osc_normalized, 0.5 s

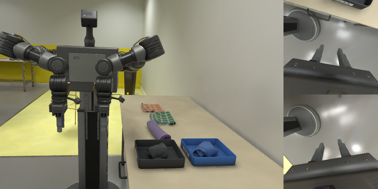R 476 -65 983, 0 0 -100, 100 8 0, 45. L 460 134 982, 0 0 -100, 100 8 0, 45. Base. Camera 1513 238 1385, -97 6 -22, 6 100 5

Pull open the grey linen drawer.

[0.000, 0.000, 0.000, 0.000, 0.000, 0.000, 0.19, 0.000, 0.000, 0.000, 0.000, 0.000, 0.000, 0.18, -0.693, -0.001, 0.002]
